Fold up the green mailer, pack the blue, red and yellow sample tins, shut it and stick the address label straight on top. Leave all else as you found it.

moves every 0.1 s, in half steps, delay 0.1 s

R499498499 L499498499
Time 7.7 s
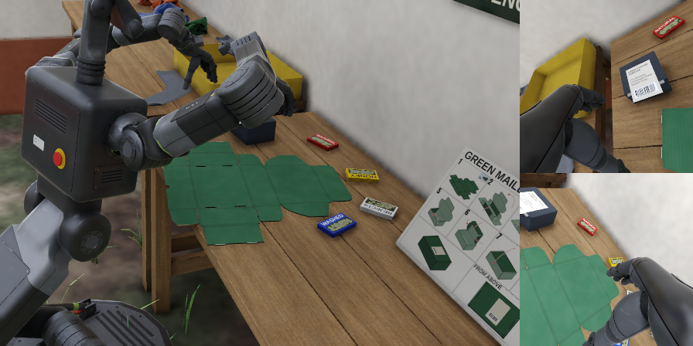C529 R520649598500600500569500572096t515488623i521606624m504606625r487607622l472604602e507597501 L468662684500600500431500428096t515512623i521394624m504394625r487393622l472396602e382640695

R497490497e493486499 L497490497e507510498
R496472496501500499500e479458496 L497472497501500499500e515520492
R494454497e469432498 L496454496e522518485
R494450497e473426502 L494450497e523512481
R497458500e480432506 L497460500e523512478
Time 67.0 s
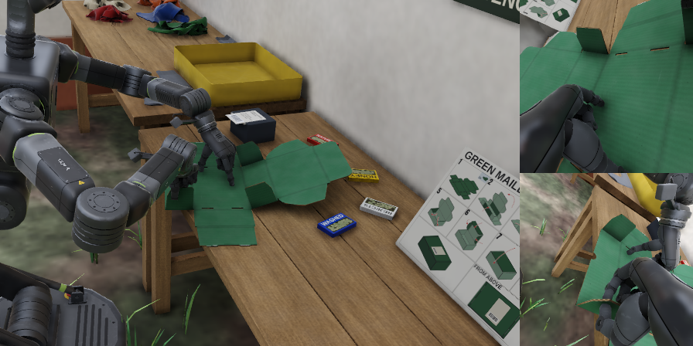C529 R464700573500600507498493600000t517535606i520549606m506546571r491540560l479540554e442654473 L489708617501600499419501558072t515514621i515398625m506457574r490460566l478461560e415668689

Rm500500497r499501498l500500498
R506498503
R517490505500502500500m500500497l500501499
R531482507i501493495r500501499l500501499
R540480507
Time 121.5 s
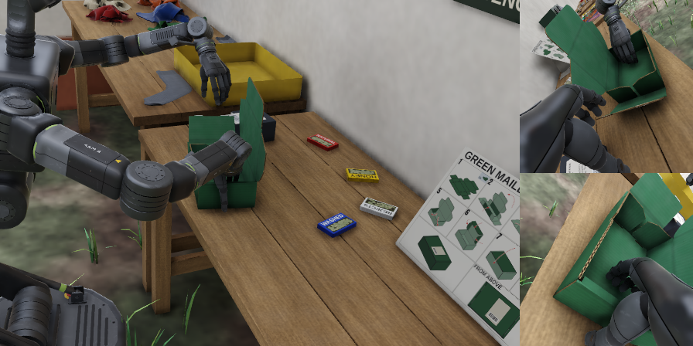C529 R494707585506600497479504598082t515500624i520599624m505594624r488591621l472592608e459652498 L478672678507599487451515586096t516510624i520398625m504399626r487406623l472415609e393652710

Li500497499r500492499l500489495
L500502500t500493501i500506501m500504500r500501499l501501500
R497528494 L497512500499500499500t500488501i500512501m500512500r500508500l500508503
L493522502t499484501i500515501m500512500r500511500l500512504
R498530493 L490528502497500497500t499487500i500512500m500512500r500512500l499512502
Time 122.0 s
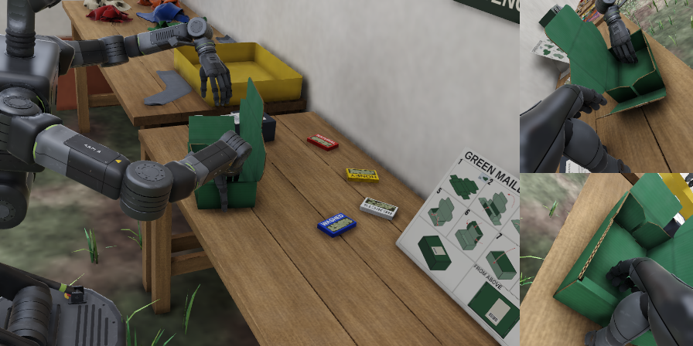C529 R494707585507600497480504598082t515500624i520599624m505594624r488591621l472592608e459652498 L477674678508599486451516586080t515501624i521406626m504405625r487403622l473411609e392653711

L490528502497500497500t500487500i500511500m500512500r500511500l499503500
L490528502496500499500t500494500i500511500m500512500r500511500e479506508
L490528502496500499500t500494500i500504500m500505500r500510500l500501499
L490528502t500496500i500504500m500505500r500505500
L492530500497500497500t500492500i500503500m500501500r500504500
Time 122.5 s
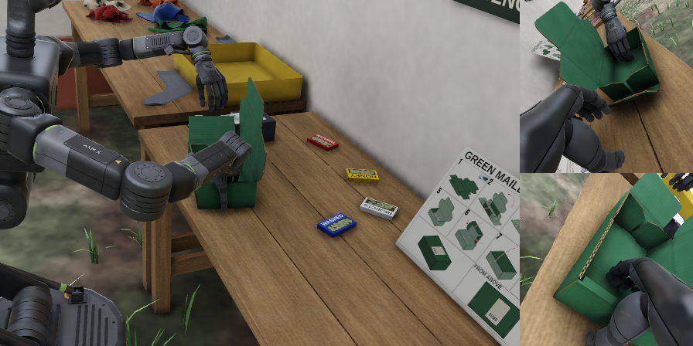C529 R494707585507600498480504598082t515500624i520599624m505594624r488591621l472592608e459652498 L475680678510598483451519585056t515489624i521419626m504418625r487418622l472416609e386655712

L490530502t500499500i500502500m500502500
L490530502496500499500t500495500i500503500m500502500
L490528502t500501500i500499500m500501500
L493526502497500500500t500501500
L496516502499500499500i500499500
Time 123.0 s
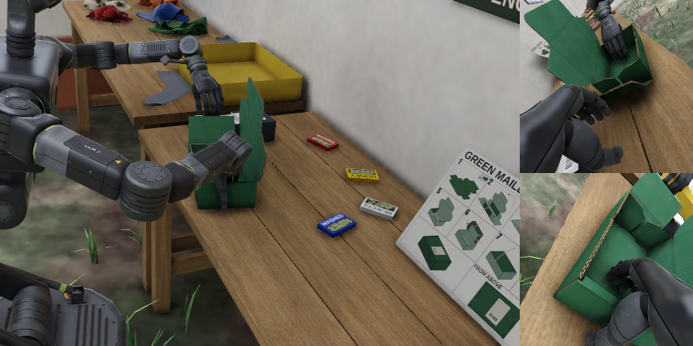C529 R494707585507600497480504598082t515500624i520599624m505594624r488591621l472592608e459652498 L472688679511598481451522584049t515484624i521421626m504420625r487420622l472418609e382658713

hold
hold
hold
L509504470496502499500
L517508441490506496500
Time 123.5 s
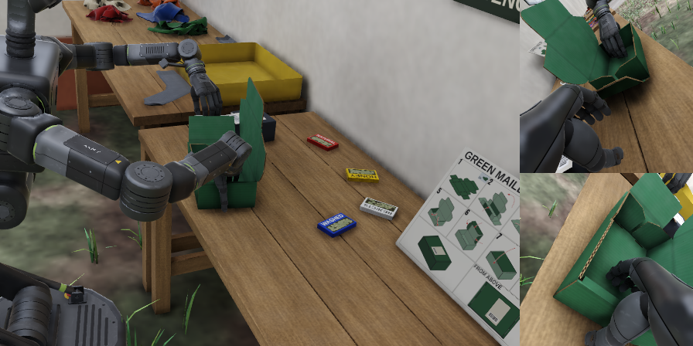C529 R494707585507600497480504598082t515500624i520599624m505594624r488591621l472592608e459652498 L472689679512597480451523584050t515486624i521421626m504420625r487420622l472418609e382659713

L519506427484510493500
L519498433484510491500
L518490437487512488500
L518486437491514483500e519514488
L518484440488514481500e518514487
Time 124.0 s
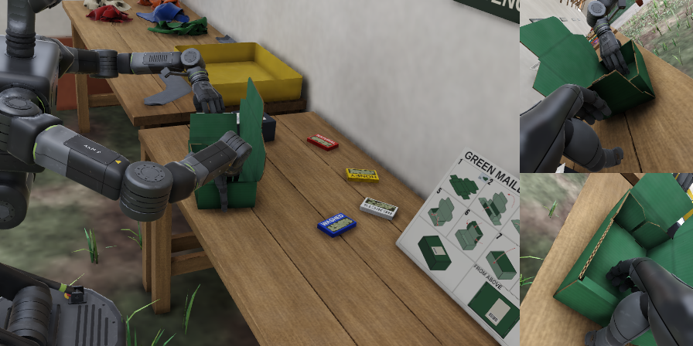C529 R494707585507600497480504598082t515500624i520599624m505594624r488591621l472592608e459652498 L476689662517593468462536585050t515486624i521421626m504420625r487420622l472418609e387664709

L518486443488512481500
L518492446487508482500m501500500
L520496447490506482500
L521500448491504483500
L521500451494502486500
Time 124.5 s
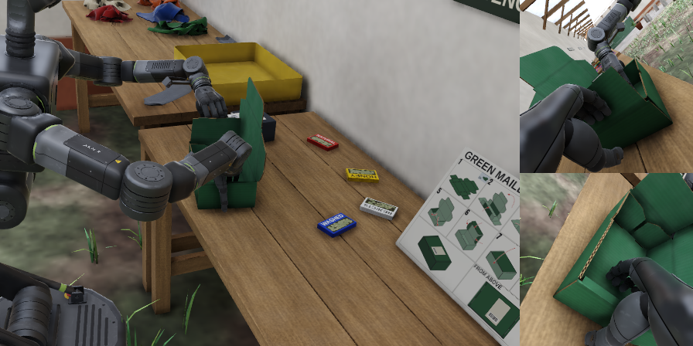C529 R494707585507600497480504598082t515500624i520599624m505594624r488591621l472592608e459652498 L481686647528586457476550583050t515486624i521422626m504421625r487420622l472418609e391670705

L520506453495500490500
L517512453498500496500i500496500m499500500
L514520459504500501500i500494500
L513524468513500504500i500493500
L512528478521500506500
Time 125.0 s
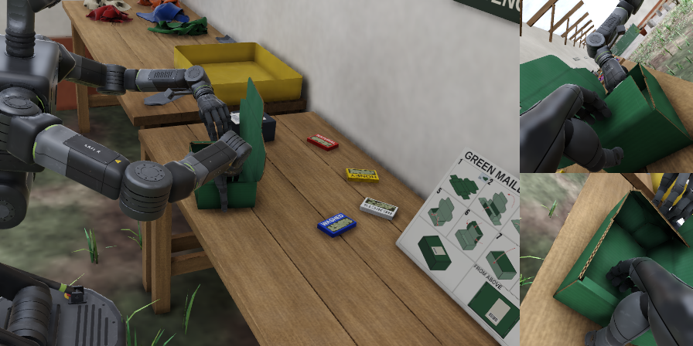C529 R494707585507600497480504598082t515500624i520599624m505594624r488591621l472592608e459652498 L485689636532585458479550584050t515486624i521421625m504421625r487420622l472418609e396673701

L509532487527500506500i500497501
L507534496531502507500e525472499
L504534501533504509500
L503532506534504510500i501501500
L502532507536504509500t500497500i500498499m501500500r500503500l500504500
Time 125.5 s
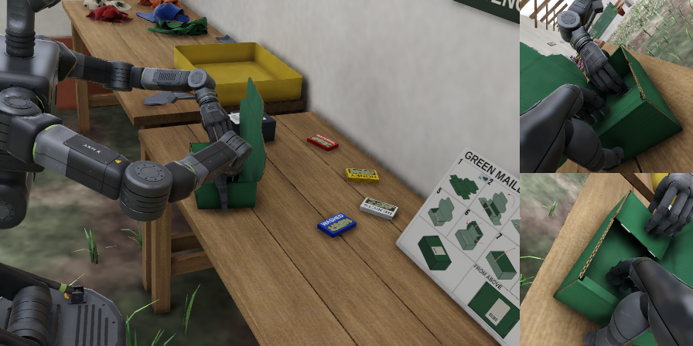C529 R494707585507600497480504598082t515500624i520600624m505595624r488591621l472592608e459652498 L486697635527594478478528593052t515486624i521417626m504420625r487420622l472418609e402667700

L504532507534502507500t500495500i500499499r500505500l500506500
L506532503530502506500i500499500r500505500
L506530497524500506500t500496500m500500501r500501500l500506500
L505524494517500505500t500496500l500506500
L504516493509500503500t500496500l500506500
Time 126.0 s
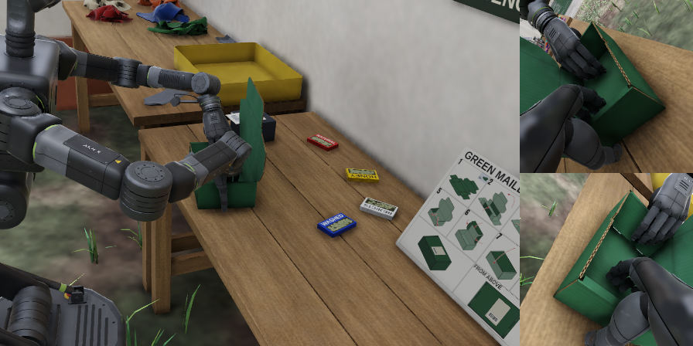C529 R494707585507600498480504598083t515500624i520600624m505595624r488591621l472592608e459652498 L487704637521598502479503598048t515481624i521416625m504419626r487423622l472426609e409665697

L501510496504500501500t500496500l500505500
L500506497t500496500m500501499l500505500
Ll500505500
L501502499t500496500l501500500
Ll501499500
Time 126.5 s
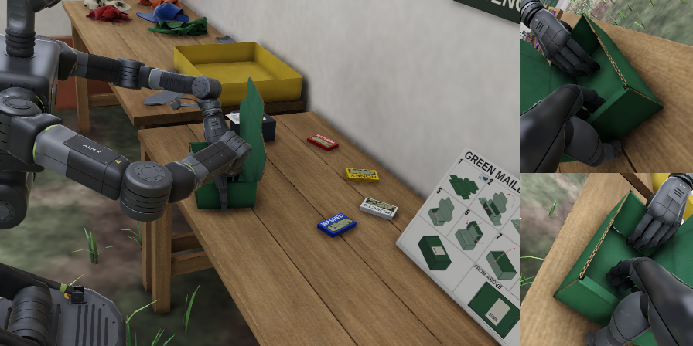C529 R494707585507600498480504598083t515500624i520600624m505595624r488591621l472592608e459652498 L487706636520598505479500598043t515475624i521416626m504419625r487423622l472433609e409665696

L500500503t500496500
Lt501489497i500506500m500503500l500489500
L500500506t502476492i499514499m500507499r500502499
L500500508t504467486i499520497m500511498r500505499
L499498507t503471487i499516497m500510498r500503499
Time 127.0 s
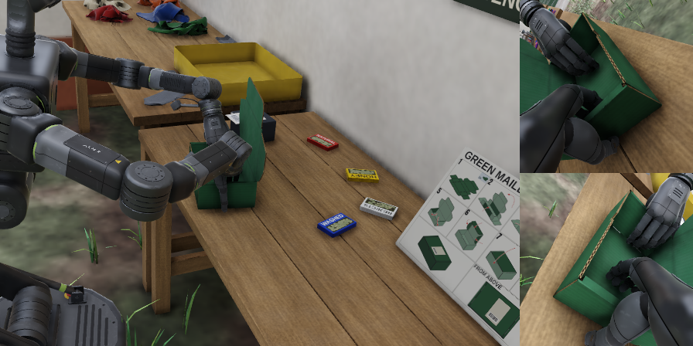C529 R494707585507600497479504598082t515500624i520599624m505594624r488591621l472592608e459652498 L487706637520598505478499598026t516465623i520424625m504425624r487425621l473421609e409665696

L499496501t503471487i500516496m500509498r500504500l500502500
L500496500i500517496m500510498r500504500
Lt503473488
Lt503473488i500516497m500509499r500504499l500502500
Lm500508498r500504500l500502500
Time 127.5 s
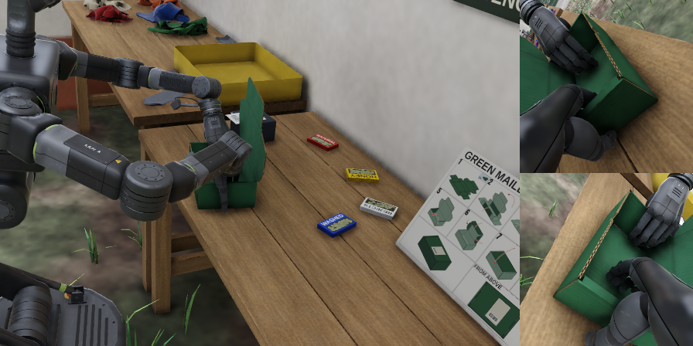C529 R494707585507600497479504598082t515500624i520599624m505594624r488591621l472592608e459652498 L487707639520598505478499598015t516460622i521431624m504431624r487430621l472423609e408665697

Lt503474487i500513497
L501494493t503473487i500512497m500507498r500503500l500502500
L501494496r500503499l500502500
L501494496t503473487i500511497r500503499l500502500
L501494493i500510497m500506499l500502500
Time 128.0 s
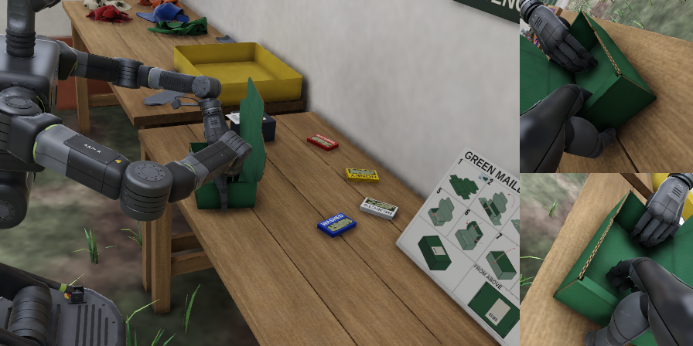C529 R494707585506600497479504598082t515500624i520599624m505594624r488591621l472592608e459652498 L487707640520598505478499598005t516456621i521436624m504436623r487435620l472426609e408665697

L501494490i500510497l500502500
Lt502475487m501506498r501502500l500502500
Li499510497l500502500
Ll500502500
Lm500506498r500502500l500502500
Ll500502500
Ll500502500
L501494490500500497500r500503499l500502500
L498494490501500484500l500502500
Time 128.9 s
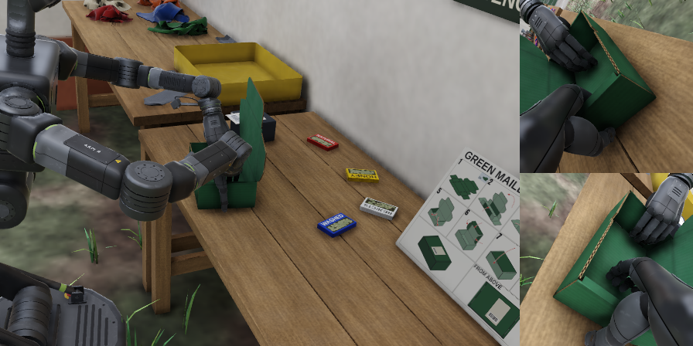C529 R494707585506600498479504598082t515500624i520599624m505594624r488591621l472592608e459652498 L487707640520598505478499598004t515456622i521437624m504436624r488436621l472432609e408665697

L498496490505500472500l500502500
L495494490506500462500r500503499l501502500
L495494490509502459500l501502500
L495496490507502460500t503474487i500510497m500507498l500502500
L498500490507500463500e467508518
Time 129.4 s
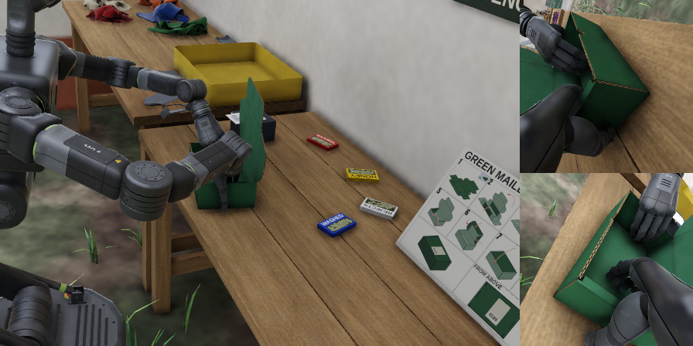C529 R494707585507600498480504598082t515500624i520599624m505594624r488591621l472592608e459652498 L486706639547588511479499598004t515456622i521438624m504437624r488436621l473435609e399667702

L497504492506500464500t503473486r500503499l500502500
L497512492506502467500i499509497l500501500
Lt500471484i499507497m500505497
L497518494502504486500t501469483i499509497m500504498r500502500l500499500
L497518494
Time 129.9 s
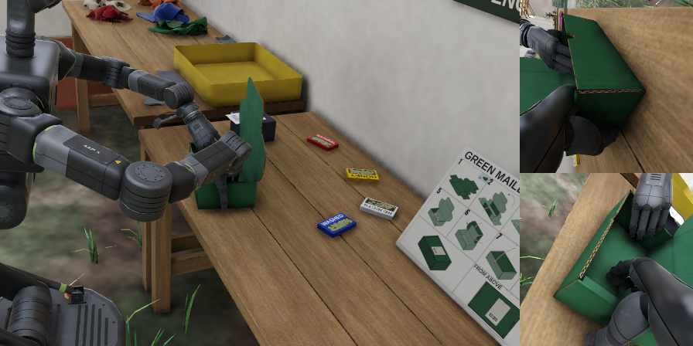C529 R494707585507600497480504598082t515500624i520600624m505595624r488591621l472592608e459652498 L487705639560579515477499597005t519459624i520440623m504439623r487438620l472436609e395668704

Li500509497
hold
R498520496493500499500t500499500m499501501 L498512496500502492500t500483492i500505498m500502499r500501500
R499502499497500500500t500498500i501497501m499502501r499503500l500502499 L501504499500500497500t500499500i499500500m501500500r500499500
R500472500500500500500t500496500i501498501m499503501r499507500l500505498 L501498499501500499500t500501500i500499500m500499500l500499500
R500430500i501500501m500504501r500507500 Lt500501500i500498500m500498500r500498500l500498500
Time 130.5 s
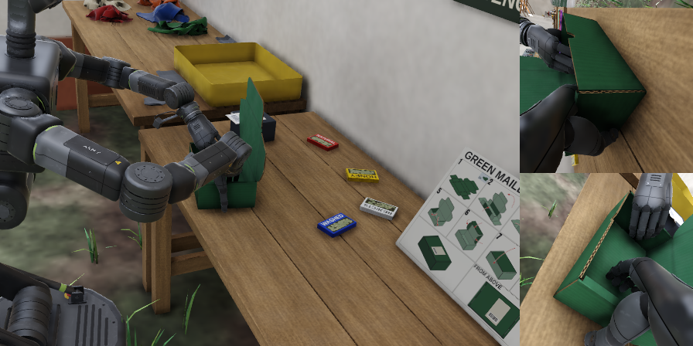C529 R494705585506600498479503598084t515497624i521597625m504596625r487594621l472594607e459652497 L487706639557580515476498597007t519461624i520439624m504438624r487438621l472435609e396668704

R500398500i500501500r500505500e507446498 L500498500t500501499i500498500m499497500r500497500l500497500
R497386500m500501500l500502499 Lt500502499i500497500m500497500r500497500l500497500
R501412473499508499500t500502500r500498500l500499500 L500490500499500504500t498514500i500490501m500491501r500491500l500492500
R508454428501520501500t500508501i500497501m500498500 L500474500494502519500t497521500i500483501m500485501r500488501l500487500
R515490388500532503500t500503500i500498500l500502499 L503456497491502530500t497519501i500485502r500488501l500490500
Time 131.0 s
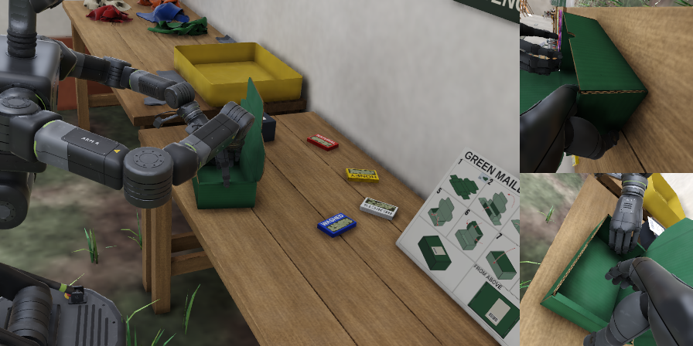C529 R495685582507600498483504598087t515497624i521598625m504598625r487598621l472597606e458642491 L487704639556581515477498597022t518468624i521431624m504431624r487431621l472429609e397666704

R517502376503534503500t500506501i500496500m500498500l500500501e445494407 L501450496490502534500i500492501m500494501r500494501
R523500379501534501500t500511501i500494501m500496500 L503448497490502537500i500499500m500500501
R530500386501534501500t500498500i500500499m500499500 L503446500490502537500i500503500
R542498394501534501500i500502500 L504442501491502536500
R553500399503534503500i500503499 L504442501493500537500
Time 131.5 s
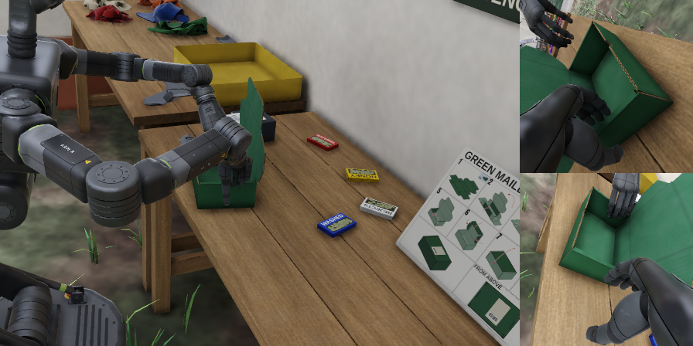C529 R501684552505600498512501599075t515504625i521593626m504595625r488596621l473595607e444641472 L487692638529595506479500598046t516484625i521422625m504423626r487422622l472421609e408659700

R566500403502534504500 L500430503491490530500
R575500408500534503500 L494412503489472517500e510456504
R579500413500534500500 L488398507489456509500
R584496414500534500500e509492511 L485390508489450506500
R584498414501534501500 L485392508487450505500
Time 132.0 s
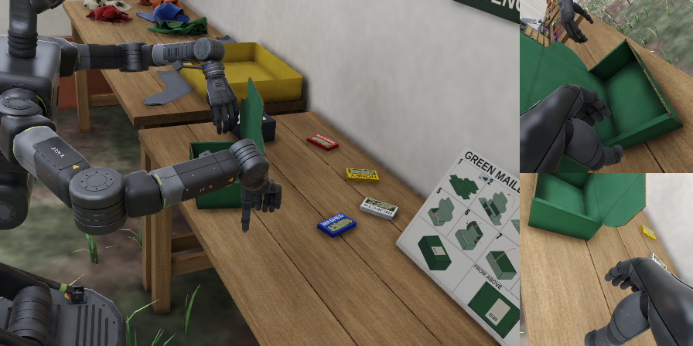C529 R521685526501600499544500590081t515499625i521595625m504595625r488596621l473595607e443641471 L485669639510599500455504589046t515484625i521423625m504423626r487422622l472421609e411648701

R586496414501534501500 L486390506489450503500
R585500415500534500500 L475406512487448505500
R586498414500536500500 L452430516489450506500
R566498433500528500500 L448462517490460505500
R533496468 L468484511
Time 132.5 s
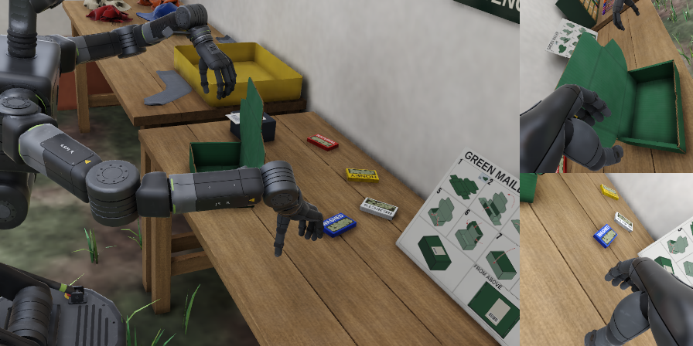C529 R542685505499600501568500574081t515499625i521595625m504595625r488596621l473595607e451640480 L477649641508600495422509562046t515484625i521423625m504423626r487422622l472421609e404639706

L489496506
R500498503499500499500
hold
hold
L497498500
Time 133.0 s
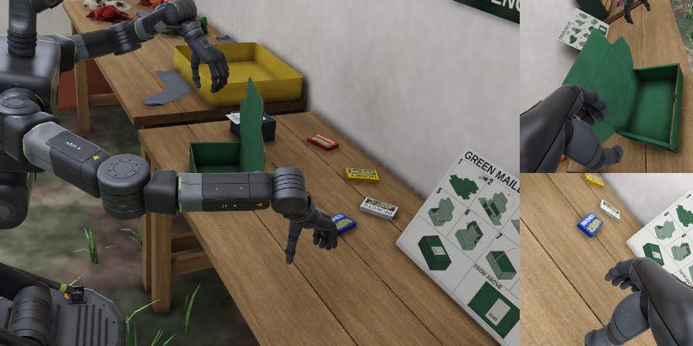C529 R543685504500600500569500573081t515499625i521595625m504595625r488596621l473595607e452640482 L476649642508600494421510561046t515484625i521423625m504423626r487423622l472421609e403639707

L496498502
R496498502 L494496503
hold
R496496502
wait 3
B501498504
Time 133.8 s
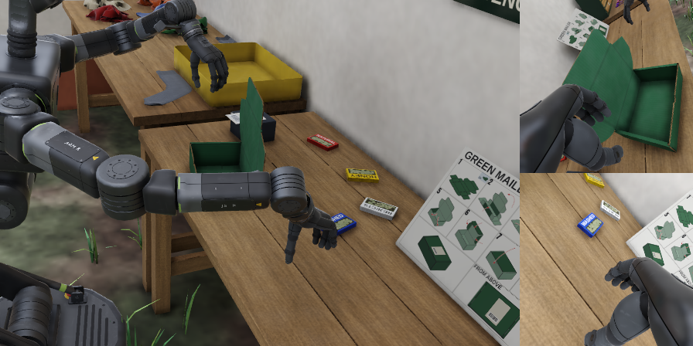C529 R543685504500600500569500573081t515499625i521595625m504595625r488596621l473595607e452640481 L476648642508600494421510561046t515484625i521423625m504423626r487423622l472421609e403639707

B504495513
B509490525
B513485537
L501500499 B517480548
B521477558
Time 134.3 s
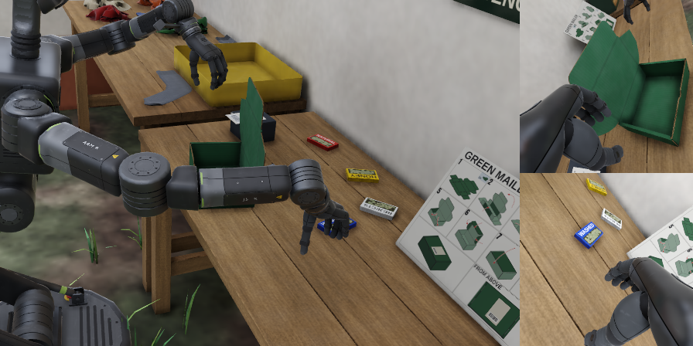C529 R556684518500600500561500579081t515499625i521595625m504595625r488596621l473595607e467640487 L475648649508600495415510552046t515484625i521423625m504423626r487423622l472421609e396639706

B524474567
B526472574
B528470578
B529469581
B530468583
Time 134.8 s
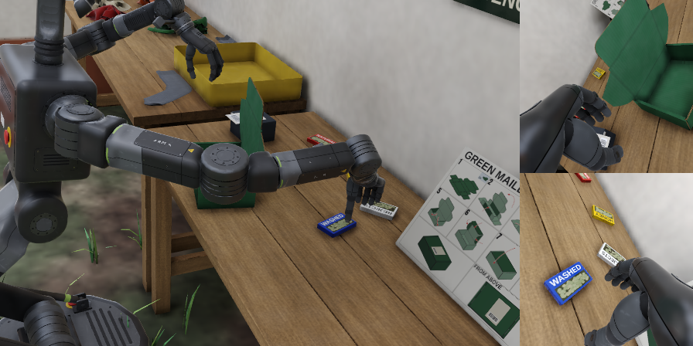C529 R582684561500600500538500592081t515499625i521595625m504595625r488596621l473595607e505640507 L470648666509600497405510529046t515484625i521423625m504423626r487423622l472421609e379639701

B529468581
B528469578
B526471574
B524474568
B521477560
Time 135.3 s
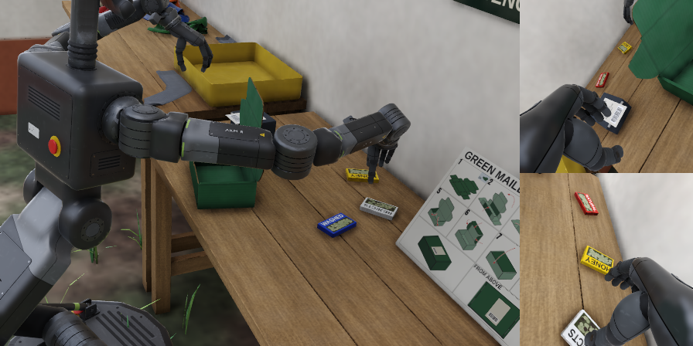C529 R597685611499600500512500599081t515499625i521595625m504595625r488596621l473595607e537640538 L461648681510600500400510502046t515484625i521423625m504423626r487423622l472421609e363639690

B517481550
B513485539
B510489527
B505494514
hold
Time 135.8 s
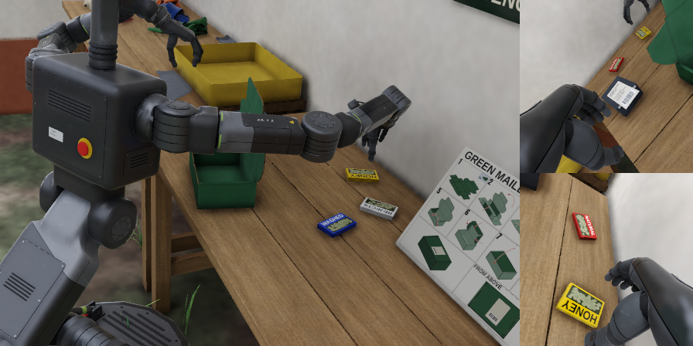C529 R599685635500600500499500600081t515499625i521595625m504595625r488596621l473595607e549640555 L455648688510600501401510489046t515484625i521423625m504423626r487423622l472421609e357639684

hold
hold
hold
hold
hold
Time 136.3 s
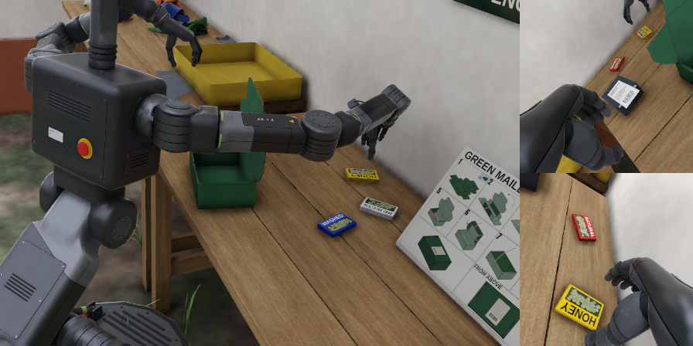C529 R599685635500600500499500600081t515499625i521595625m504595625r488596621l473595607e549640555 L455648688510600501401510489046t515484625i521423625m504423626r487423622l472421609e357639684

hold
hold
hold
hold
R495526511
R492552523500498500500
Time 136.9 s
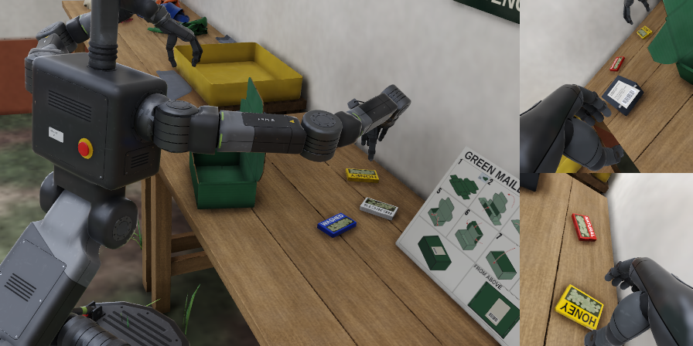C529 R599685635500600500499500600081t515499625i521595625m504595625r488596621l473595607e549641556 L455648688510600501401510489046t515484625i521423625m504423626r487423622l472421609e357639684

R491546522
R495516509
hold
hold
hold
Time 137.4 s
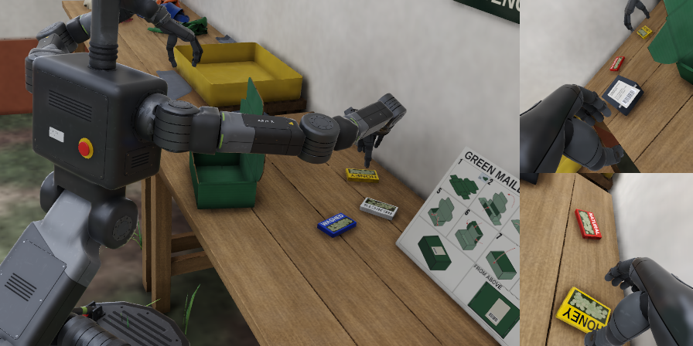C529 R598692638499600500498500600081t515499625i521595625m504595625r488596621l473595607e548644558 L455648688510600501401510489046t515484625i521423625m504423626r487423622l472421609e357639684

hold
R497522500499498499500t500501500i500498500m500498500r500498500l500501500
R496544499t500502500i500497500m500499500
R496560499t500508501i500495501m500497500r500498500
R496554499501498499500t500503500i500498500m500497500r500497500l500498501
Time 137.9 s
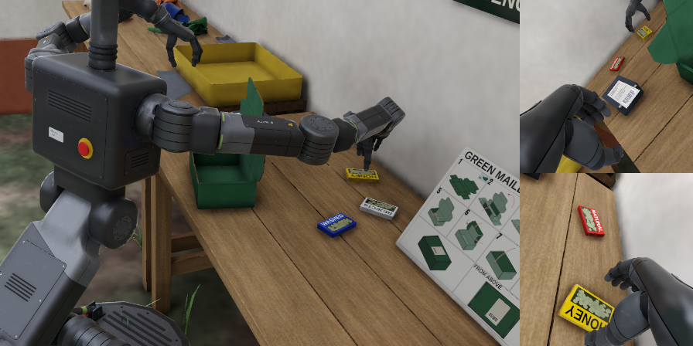C529 R598698638500600499498501600078t515500625i521593625m504594625r488595621l473595607e547647559 L455648688510600501401510489046t515484625i521423625m504423626r487423622l472421609e357639684

R496544499t500502500i500498500m500499500
R497530500t500497499i500500499m500499500l500501500
R497516500t500501500i500498500m500498500l500499500
Rt500499500i500501500m500499500
hold
